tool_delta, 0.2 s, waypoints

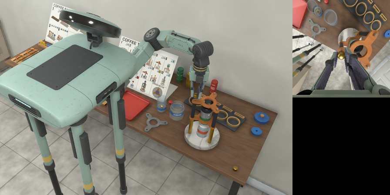R 257 943 1104, 0 100 0, 100 0 -6, 20. Base. Camera 1253, 1 66 75, 100 -2 0

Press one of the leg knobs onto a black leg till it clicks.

R499500503500500500489 B500500500
